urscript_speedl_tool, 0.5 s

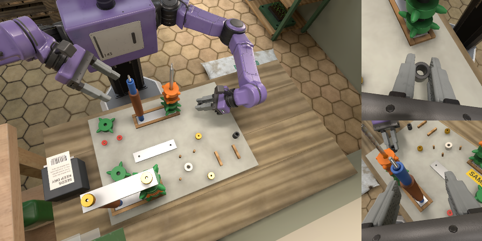R -172 482 312, 75 64 -15, -20 0 -98, 66. L 118 696 378, -75 64 14, 18 0 98, 22. Base. Camera 786, 5 91 40, 100 -6 0

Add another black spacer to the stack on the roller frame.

speedl(in_tool([-0.121, 0.168, 0.127, -0.41, 0.00, 0.34]), a=5) # right
rq_move(77) # right
speedl(in_tool([0.219, -0.016, -0.101, 0.48, -0.01, -0.42]), a=5) # left
rq_move(255) # left
set_base([0.000, 0.000, 0.000])
